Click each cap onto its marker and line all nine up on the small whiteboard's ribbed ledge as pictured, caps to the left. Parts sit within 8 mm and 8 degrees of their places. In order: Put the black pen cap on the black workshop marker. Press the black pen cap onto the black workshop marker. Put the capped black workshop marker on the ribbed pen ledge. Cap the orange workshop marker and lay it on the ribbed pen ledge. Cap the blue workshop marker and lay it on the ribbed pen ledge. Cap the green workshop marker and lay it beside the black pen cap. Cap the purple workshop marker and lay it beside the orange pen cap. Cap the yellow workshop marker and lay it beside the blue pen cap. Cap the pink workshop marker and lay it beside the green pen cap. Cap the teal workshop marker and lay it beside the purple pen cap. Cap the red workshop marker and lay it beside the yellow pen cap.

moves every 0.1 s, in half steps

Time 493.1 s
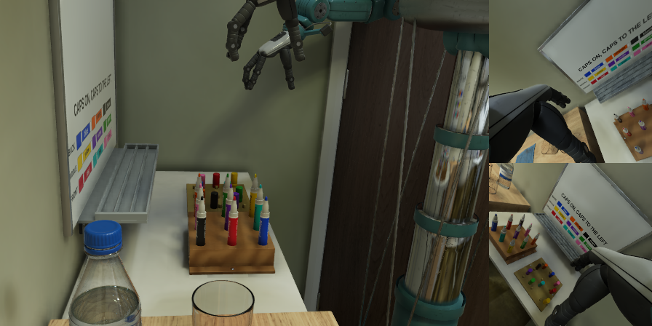C518 R518541544500600500406500466096t515488623i521606624m504606625e600482593 L509514439500600500594500535096t515512623i521394624m504394625e601464423

hold
Rm500498500
Ri498500500m500481499
Ri496500500m500456485
Ri495500500m501445462
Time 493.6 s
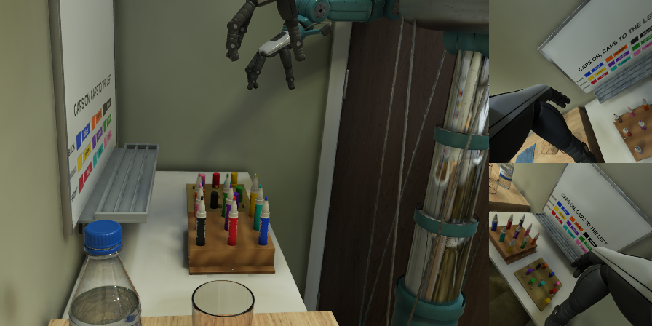C518 R518541544500600500406500466092t515488623i519605624m504584623e600482593 L509514439500600500594500535096t515512623i521394624m504394625e601464423

Rm502459456
Ri498500500m502482469
Rm501496487
Rm500499494
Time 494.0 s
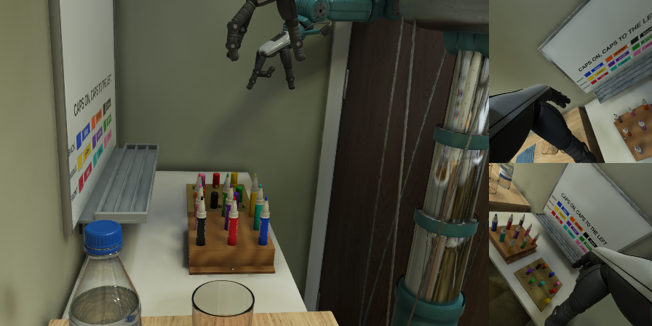C518 R518541544500600500406500466072t515488623i516605624m506544578e600482593 L509514439500600500594500535096t515512623i521394624m504394625e601464423

Ri499499500m500500495
R508494511500506500500t500506501i499494501 L518500492500496500500
R521484528500516500500t500511501i500489501 L544500479500492500500
R537474545500528500500t500512501i500486501 L573500467500488500500
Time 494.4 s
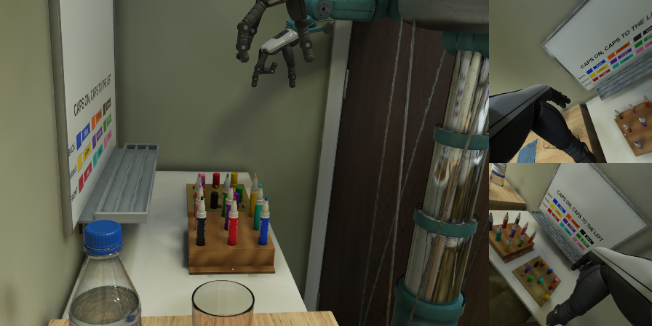C518 R520539547500600500404500470062t515494624i515598625m506544574e603482594 L513514437500600500593500537096t515512623i521394624m504394625e605466421

R548466558500536500500t500513500i500487500 L591500459500484500500
R552464563500538500500t500512500i500487500 L599500454500482500500
R549464564502540501500t500513500i500488500 L599500454500482500500
R547464565502540501500t500513500i500487500 L583500461501486498500
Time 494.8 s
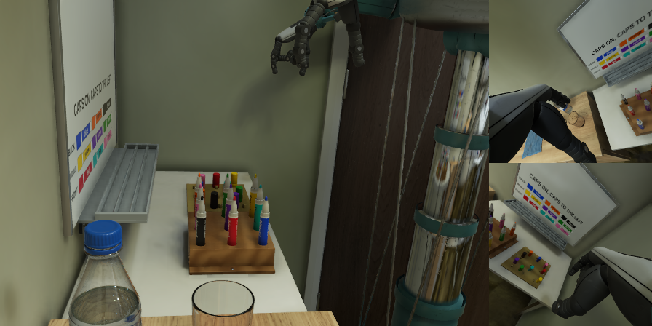C518 R530532560500600499400500497039t515509624i515581625m506544574e619481595 L533514428499600500588501548096t515512623i521394624m504394625e622470411

R547466563501538498500t500511500i500495500 L559502471501490498500
R541472555501532498500t500508500i500495500 L534502484499494497500
R529478539500524500500t500501500i500495500 L515500494
R517488523502514501500t501510498i502485497m500500498 L501500498500498500500
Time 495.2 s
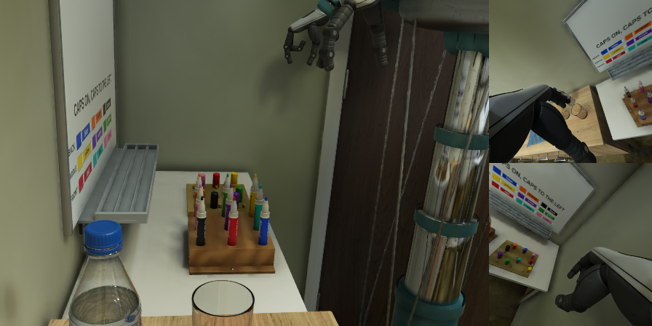C518 R539525571500600499402500521023t515519624i515572625m506543574e630478593 L541514424500600500585500552096t515512623i521394624m504394625e630470408

R506496510t500502500i500499500m500500501
Rt500509499i500494499m500500499 L500500500500500500500
Rt499497501i499507502m500500501 L499500502
Ri499504501
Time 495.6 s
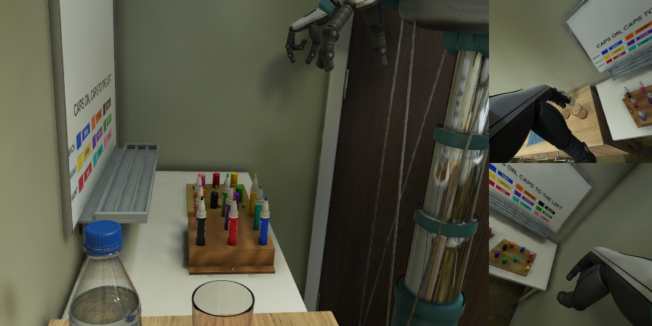C518 R539525572500600500403500522017t515525624i515569625m506543573e631478593 L541514424500600500585500553096t515512623i521394624m504394625e630470408

B501501501
Rt500498500 L500500500 B508504508
B520510520
B533517533
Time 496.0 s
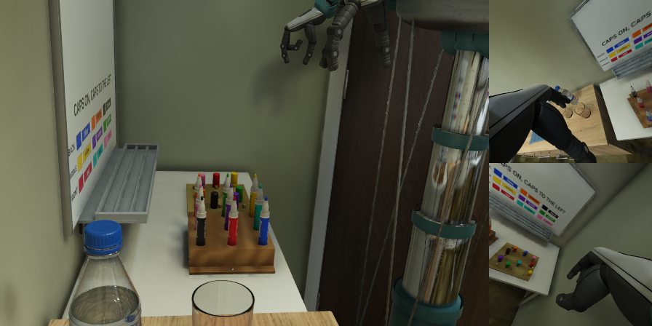C518 R533525565499600500402499518021t515521624i515572626m506543574e626478590 L541513417500600499583501556096t515512623i521394624m504394625e630470405

B543523544
B550526550
B552528553
B551527551
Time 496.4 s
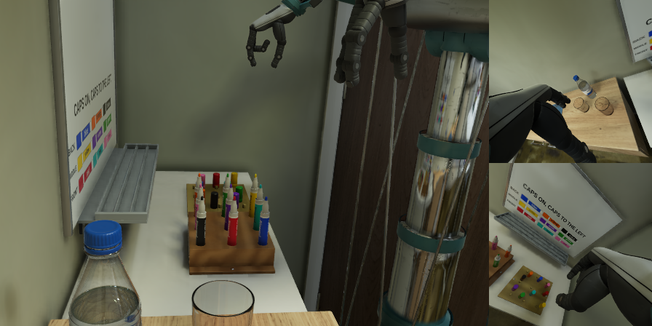C518 R512525534500600500400500505021t515521624i515572626m506543574e600478570 L540514389500600500575500566096t515512623i521394624m504394625e630470388

B545524546
B536519538
B525513527
B513507513
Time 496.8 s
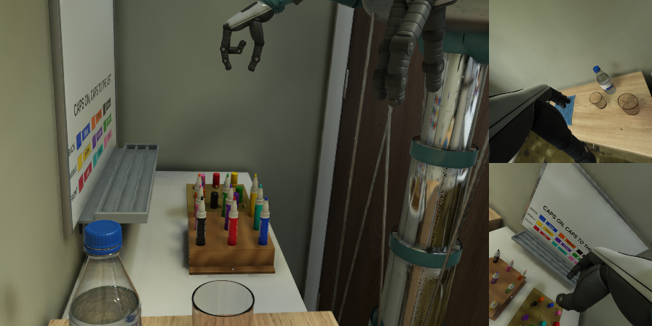C518 R497525504500600501400500493021t515521624i515572626m506543574e581478552 L543514363500600500566500575096t515512623i521394624m504394625e632470375

hold
hold
hold
hold
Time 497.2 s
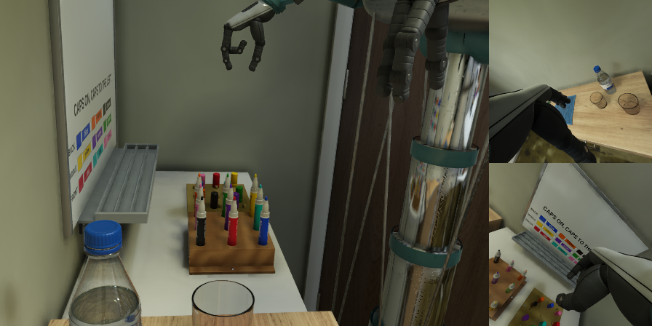C518 R498525505500600500400500493021t515521624i515572626m506543574e580478551 L543514364500600500566500575096t515512623i521394624m504394625e633470374

hold
hold
hold
hold
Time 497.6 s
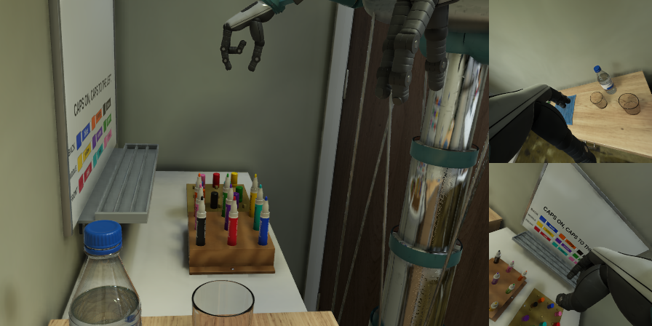C518 R498525505500600500400500493021t515521624i515572626m506543574e580478551 L543514364500600500566500575096t515512623i521394624m504394625e633470374

hold
hold
R500502500 L500502500
R500508500e507512492 L500508500e500516509
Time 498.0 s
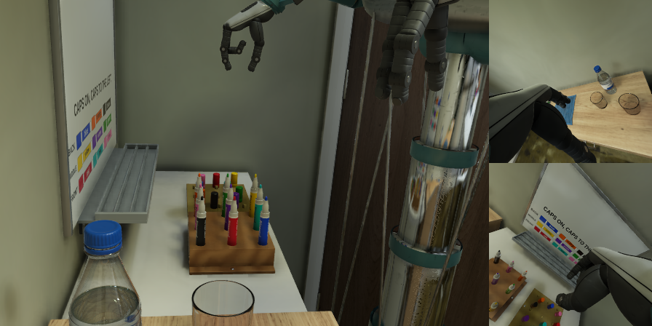C518 R498526505500600500400500493021t515521624i515572626m506543574e580478551 L543514364500600500566500575096t515512623i521394624m504394625e632470374

R500520500e511526483 L500520500e501536519
R500534500e512540482 L500534500e499552522
R500544500e512546482 L500546500e500558521
R500554500e512550482 L500556500e501562523
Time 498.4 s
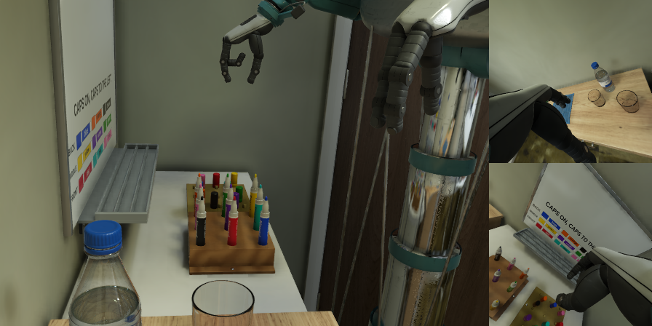C518 R498533505500600500400500493021t515521624i515572626m506543574e583485548 L543522364500600500566500575096t515512623i521394624m504394625e632480378

R500554500e510548483 L500552500e500560521
R500548500e507546488 L502546501e500554516
R500542500e506544490 L500542500e500550512
R500542500e506544490 L500542500e498550512
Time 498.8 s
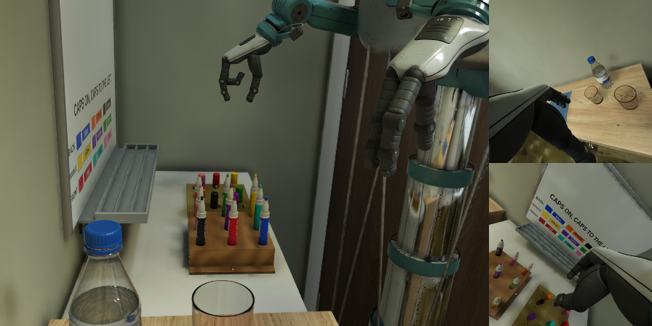C518 R498544505500600500400500493021t515521624i515572626m506543574e584495545 L543532364500600500566500575096t515512623i521394624m504394625e633491381

R500542500e506544490 L500544500e498550512
R500540500e504544493 L500542500e499550511
R500542500e503544490 L500542500e499550511
R500542500e503544490 L500542500e499550511
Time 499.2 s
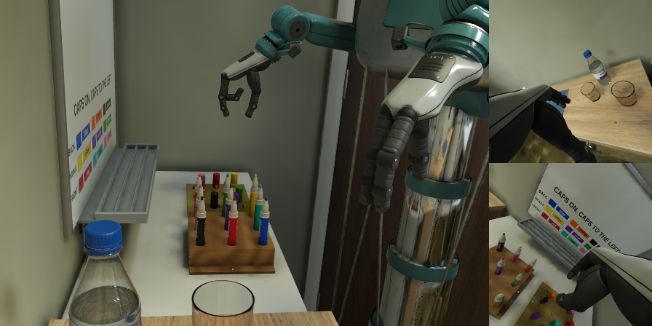C518 R498553505500600500400500493021t515521624i515572626m506543574e586504543 L543541364500600500566500575096t515512623i521394624m504394625e632502384

R500544500e503544490 L500542500e498550512
R500542500e503544490 L500542500e498550512
R500542500e504544489 L500544500e497552514
R500540500e505544487 L500540500e496552516
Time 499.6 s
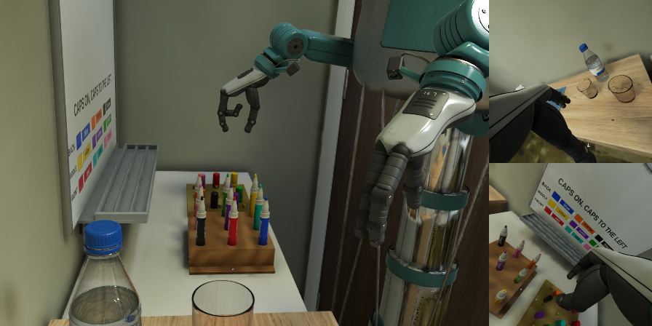C518 R498561505500600500400500493021t515521624i515572626m506543574e587513541 L543550364500600500566500575096t515512623i521394624m504394625e632512387

R500534500e504544489 L500534500e494552515
R500522500e504536489 L500522500e494544515
Re503520490 Le495524513
hold
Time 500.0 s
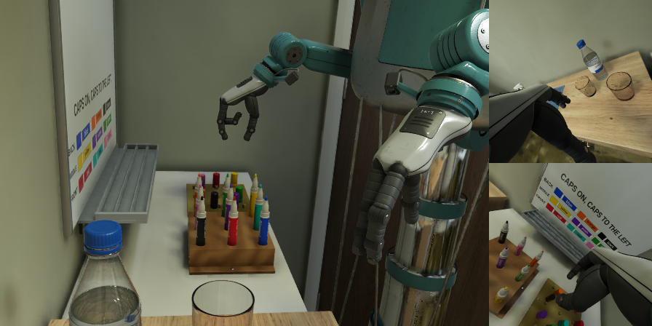C518 R498565505500600500400500493021t515521624i515572626m506543574e588520539 L543554364500600500566500575096t515512623i521394624m504394625e631521390

hold
hold
hold
R499506502
R493522508500494500500e485496526
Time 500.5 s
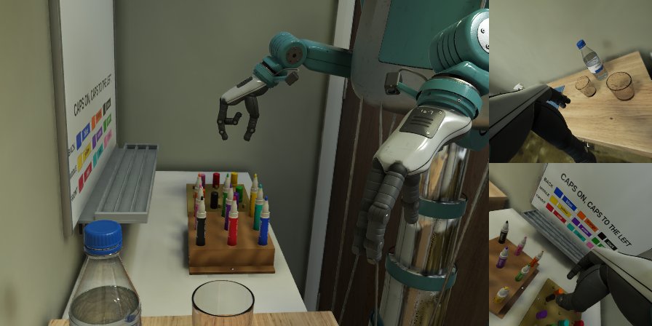C518 R498565505500600500400500493021t515521624i515572626m506543574e588520539 L543554364500600500566500575096t515512623i521394624m504394625e631521390

R485544515500488500500e467490555
R478566520500484500500e448484577
R473580524500480500500e442484568
R471586527500478500500
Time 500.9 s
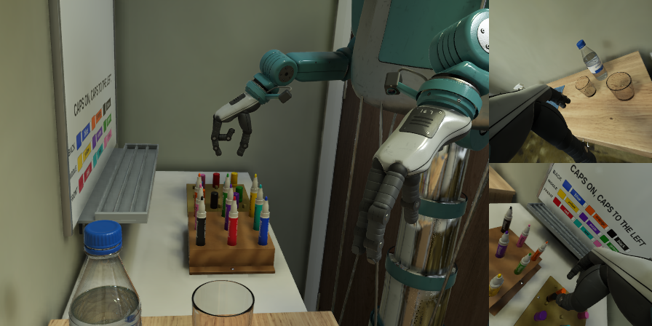C518 R494578508500600501402500482021t515521624i515572626m506543574e578518551 L543554364500600500566500575096t515512623i521394624m504394625e631521390

R471586527498478499500
R473582524498478499500
R476576523500480500500
R480558519500486500500
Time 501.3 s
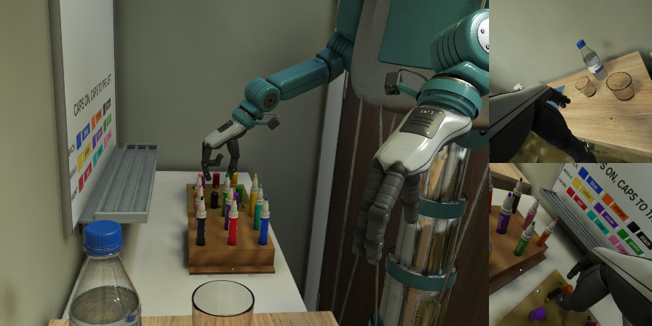C518 R488595514500600500406500467021t515521624i515572626m506543574e566516557 L543554364500600500566500575096t515512623i521394624m504394625e631521390

R488538514500490500500
R494518506
R499506502
hold
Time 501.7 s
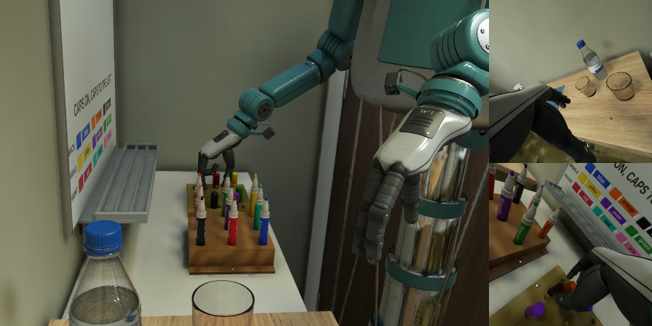C518 R486600515500600500407500463021t515521624i515572626m506543574e562516558 L543554364500600500566500575096t515512623i521394624m504394625e631521390

hold
hold
R501518498t500503500i500496500
R502536497t500505500i500494500
R502540497t500505500i500493500
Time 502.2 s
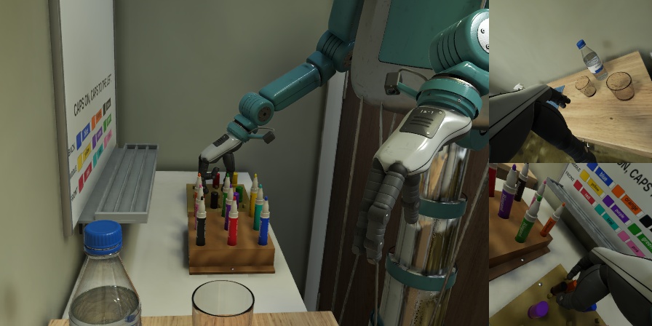C518 R487603515500600500407500463019t515523624i515570626m506543574e561517556 L543554364500600500566500575096t515512623i521394624m504394625e631521390

R501532498t500505500i500493500
R502522501t500504500i500493500
R500514500t500504500i501493500
Rt500504500i501493500
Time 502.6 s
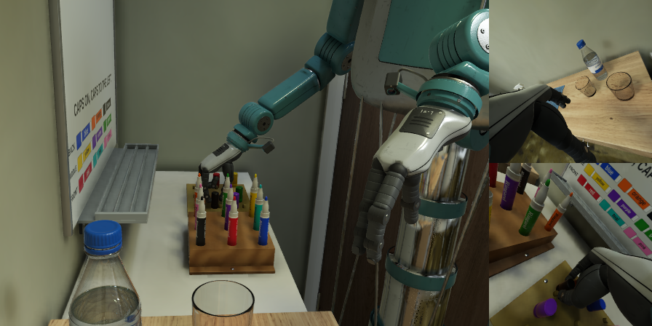C518 R487609515500600500407500463009t515529624i515561626m506543574e560518553 L543554364500600500566500575096t515512623i521394624m504394625e631521390

Rt500500499i500497499
R502500501500500500500t501505499i501493498
R503496502t501510497i502489496m500500497
R502478501t501514497i502486495
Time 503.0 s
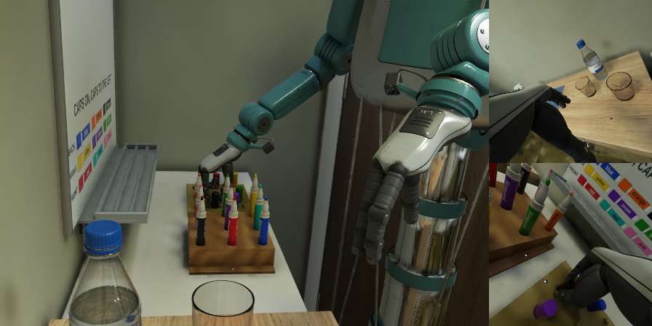C518 R487609515500600500407500463007t515529624i516559626m506544573e560518553 L543554364500600500566500575096t515512623i521394624m504394625e631521390

R501456498m500500497
R500428491t501514496i502486495m500500497
R500414479m500500497
R496418454m500500497
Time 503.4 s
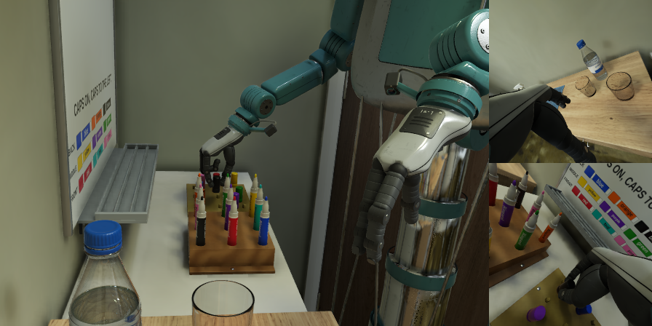C518 R487595513500600500407500463006t515530624i516558626m506544569e564516558 L543554364500600500566500575096t515512623i521394624m504394625e631521390

R496432429t501513496m500500497
R496442413499500502500
R496446409m500500497
R496448409
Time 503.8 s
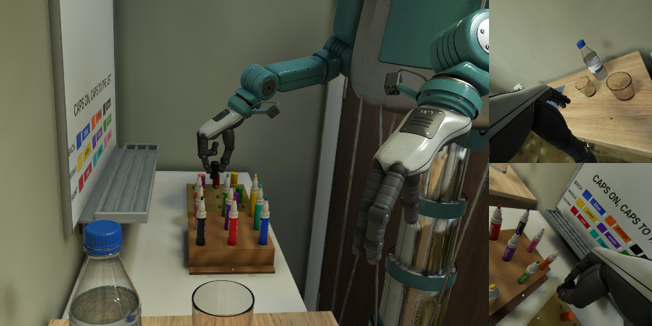C518 R486582497499600500407499463006t515530624i516558626m506544566e564520551 L543554364500600500566500575096t515512623i521394624m504394625e631521390

R496450409m500500497
R495458406
R494468403e476522432
R494478399499502502500m500501499e460516439
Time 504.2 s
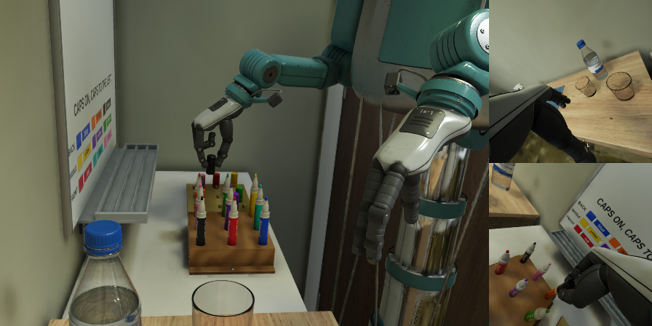C518 R485574477499600500407499463006t515530624i516558626m507544564e561525537 L543554364500600500566500575096t515512623i521394624m504394625e631521390

R495488397e449508447
R496496400e447504448
R497500407e447500450
R497500427e460498457
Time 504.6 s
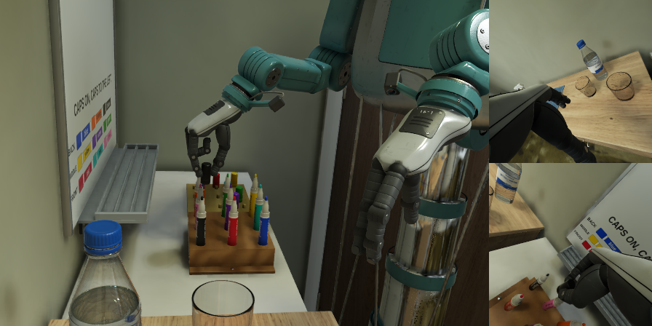C518 R484572456498600500407498464007t515530624i516558626m507545563e550526525 L543554364500600500566500575096t515512623i521394624m504394625e631521390

R498500451e472496473
R500500475e483498489
hold
hold
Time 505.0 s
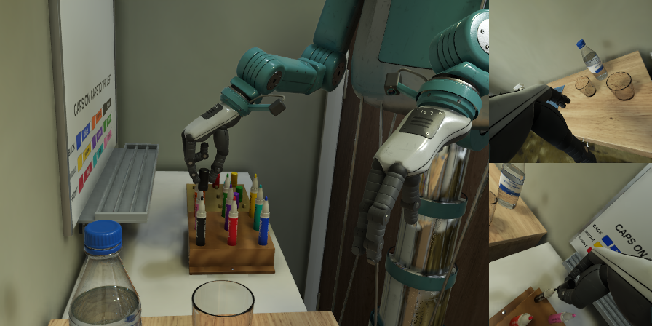C518 R484572449498600500407498464007t515530624i516558626m507545563e546526522 L543554364500600500566500575096t515512623i521394624m504394625e631521390

hold
R498514495t501512497i502487496
R500528488t502510498i502489497e491498495
R499536490t501508498i501491497e483496502
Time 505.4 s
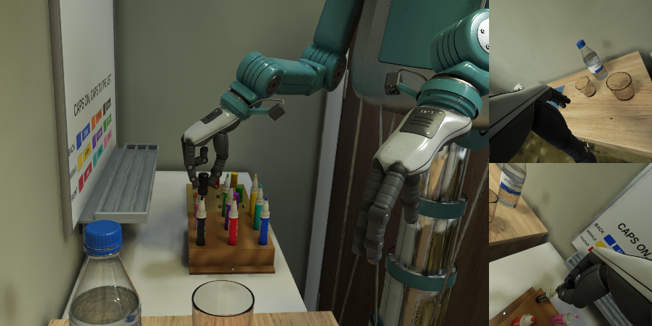C518 R484575448499600499407498464007t515530624i516558626m507545563e545526521 L543554364500600500566500575096t515512623i521394624m504394625e631521390

R497538496t501508498e486496504
R500536500t501507498i501492497
R502530501i501493498
R502518501t501507498i501494498m500500501
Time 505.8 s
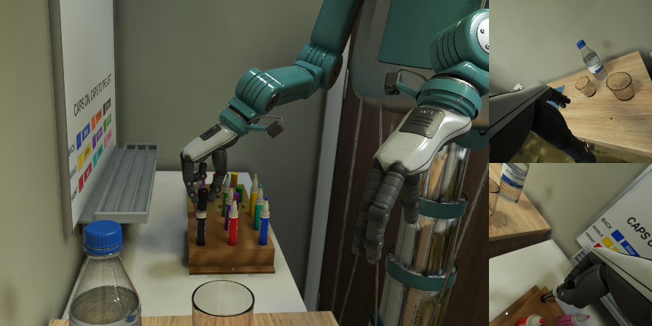C518 R484581448498600500407498464008t516529624i516558626m507545563e544525521 L543554364500600500566500575096t515512623i521394624m504394625e631521390

hold
Rt500506499m500499502
hold
hold
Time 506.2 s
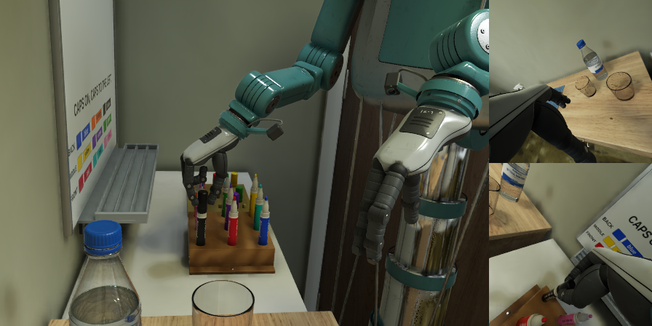C518 R484583448498600499407498464007t515529624i516559626m507544565e544525521 L543554364500600500566500575096t515512623i521394624m504394625e631521390

R500502500497500505500t500503499i500497499
R502502501495500509500t501500500i500501500m500501499
R503502502496500511500t500499500
R503502499496500511500t500498500i500501500
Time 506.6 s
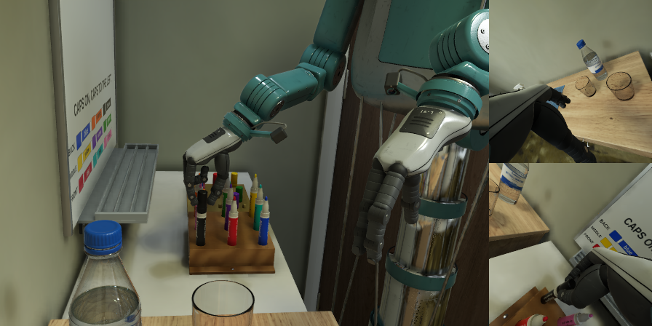C518 R484583448492600497407492464009t515528624i516560626m507545564e546526522 L543554364500600500566500575096t515512623i521394624m504394625e631521390

R505504496497500510500t500498500i500502500
R506506494495500509500t500497500i499503500
R506508494496500507500t500496500i499508500m500498503e506500501
R506508494497500505500t500498500i500506500m500499504e498500503
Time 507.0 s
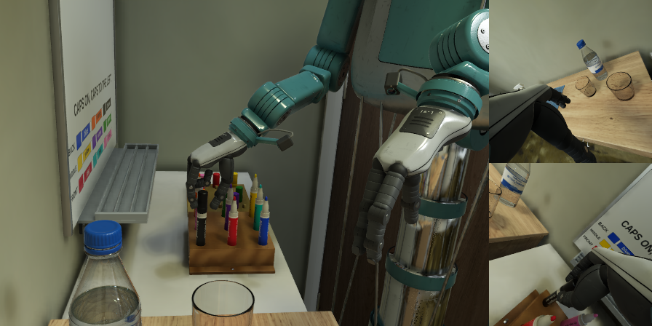C518 R485584447487599494408486464015t515525624i515566626m507544566e548526522 L543554364500600500566500575096t515512623i521394624m504394625e631521390

R503508495500500504500t500501500m500497505e491498504
R501508498m500500507e491498504
R501514503t500501500e496498503
R503522506e502500501
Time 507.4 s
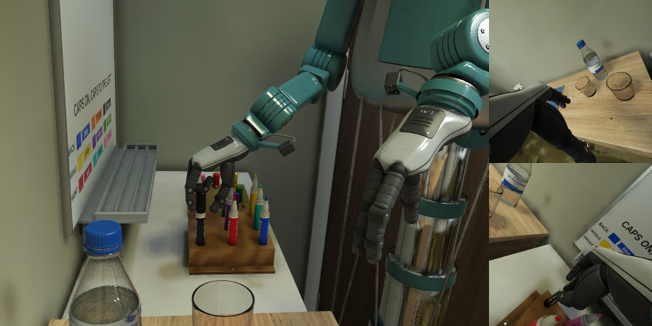C518 R485585446485599494408483464015t515526624i516568626m507543570e547526523 L543554364500600500566500575096t515512623i521394624m504394625e631521390

R506532510
R506538510m499500505
R506536510m499499506
Rm499499507
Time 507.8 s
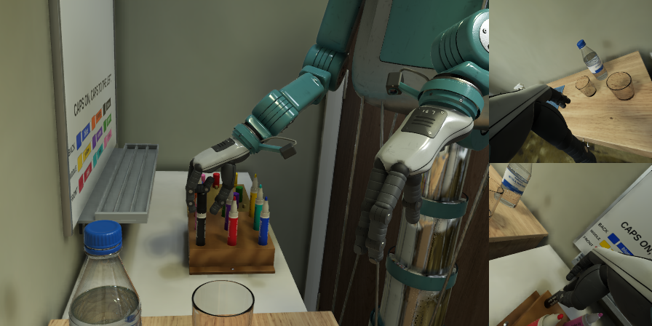C518 R485586446483598493409481464015t515526624i516568626m506543568e547526523 L543554364500600500566500575096t515512623i521394624m504394625e631521390

Rm499499508
hold
R506536510501500494500m500500509
Rm500500510
hold
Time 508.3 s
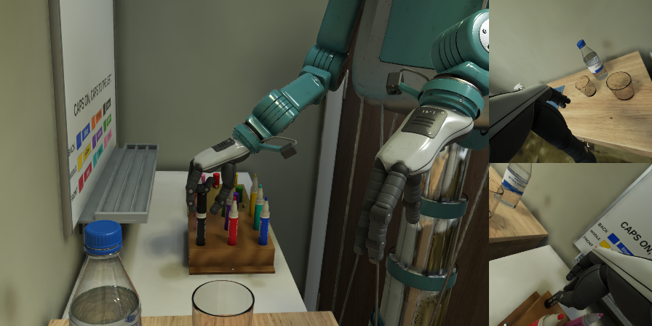C518 R485586446483598493409481464014t515526624i516568626m506542569e547526523 L543554364500600500566500575096t515512623i521394624m504394625e631521390

R504528509m499500511
R502512505m499501510
R499502502m499501511
R497500501m500502510
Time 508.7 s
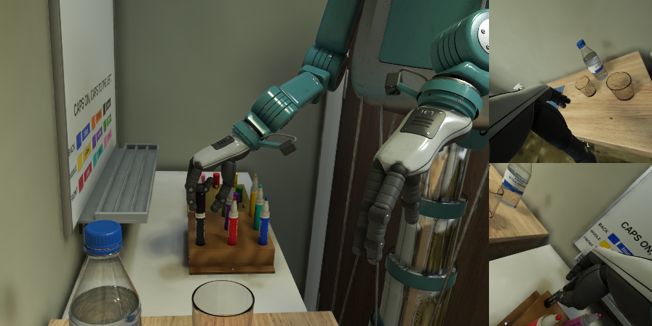C518 R485585446485599494408483464014t515526624i516568626m506542575e547526523 L543554364500600500566500575096t515512623i521394624m504394625e631521390

R497498501m500503508
R499494502m500503507
R495490504503500495500m500502504
R493490508505500487500m500502502
